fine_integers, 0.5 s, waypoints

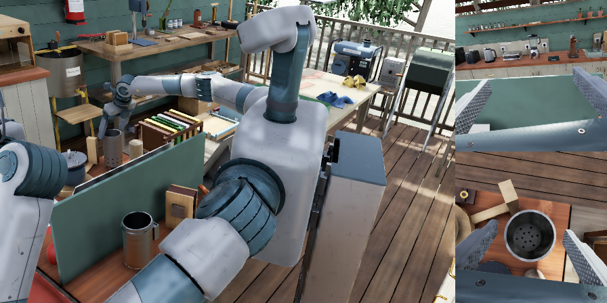R 818 -566 174, 41 -14 -90, -32 -95 0, 102. L 568 344 621, 98 -20 -7, -20 -98 3, 128. Base. Camera -30 736 918, 22 -85 -47, -96 -29 8
81792,-56601,17395,29565,-4893,6675,10200,56845,34363,62121,21815,-1856,20247,12800,0,0,0

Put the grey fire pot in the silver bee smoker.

81811,-56567,17349,29562,-4893,6683,7000,56827,34368,62121,21806,-1856,20263,12800,-1,4,3
